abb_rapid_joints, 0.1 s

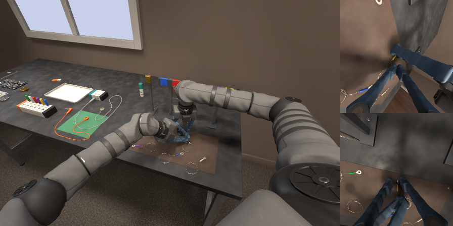R joints 58 63 -65 103 106 -107 -81, 508 -388 867, 6 -3 -100, -47 -88 0, 21. L joints 65 -14 -84 59 -102 52 -135, 461 -371 882, -10 -76 -64, 4 -65 76, 0. Camera 92 -46 1437, 65 -41 -64, -54 -84 0
T_ROB_R: MoveAbsJ [58.0,63.2,-64.6,103.0,105.9,-106.5,-81.3], vmax, fine, tool0;
T_ROB_R: g_MoveTo 20.9;
T_ROB_L: MoveAbsJ [64.7,-13.7,-83.5,58.8,-102.3,51.9,-135.4], vmax, fine, tool0;
T_ROB_L: g_MoveTo 0.0;

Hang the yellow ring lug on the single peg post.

T_ROB_R: MoveAbsJ [58.4,62.8,-65.2,101.4,105.7,-106.4,-74.9], vmax, fine, tool0;
T_ROB_R: g_MoveTo 21.0;
T_ROB_L: MoveAbsJ [64.7,-13.8,-83.5,58.6,-102.2,52.0,-135.6], vmax, fine, tool0;
